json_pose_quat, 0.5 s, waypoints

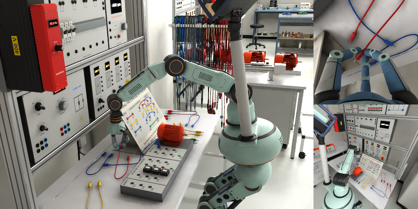R 524 328 80, 0 1 -100, 88 47 0, 5, tips 0 -21 146, 5 1 146, -5 2 147. Base. Camera -196 1634 881, 33 -87 -36, -94 -34 -3
{"arm": {"position": [0.524, 0.328, 0.080], "rotation": [0.001, -0.514, -0.858, -0.003], "gripper": 0.005, "thumb": [0.000, -0.021, 0.146], "index": [0.005, 0.001, 0.146], "middle": [-0.005, 0.002, 0.147]}, "base": [0.000, 0.000, 0.000]}

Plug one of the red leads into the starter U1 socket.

{"arm": {"position": [0.507, 0.315, 0.224], "rotation": [-0.011, -0.590, -0.807, -0.033], "gripper": 0.016, "thumb": [0.000, -0.004, 0.137], "index": [-0.019, -0.010, 0.128], "middle": [0.019, -0.011, 0.128]}}
